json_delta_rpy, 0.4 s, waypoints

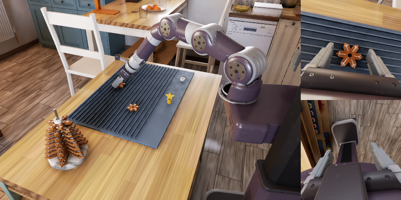R 256 -111 274, 0 0 -100, 0 -100 0, 94. L 413 721 45, 15 60 -79, 97 -24 1, 81. Base. Camera -619 405 693, 80 11 -59, 14 -99 1

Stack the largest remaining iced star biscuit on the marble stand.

{"right": {"position": {"x": 0.0, "y": -0.3, "z": 0.0}, "rotation": {"roll": 0.1, "pitch": 0.0, "yaw": 0.0}}, "left": {"position": {"x": 0.7, "y": 0.7, "z": -7.6}, "rotation": {"roll": 0.1, "pitch": -0.1, "yaw": 0.1}}}
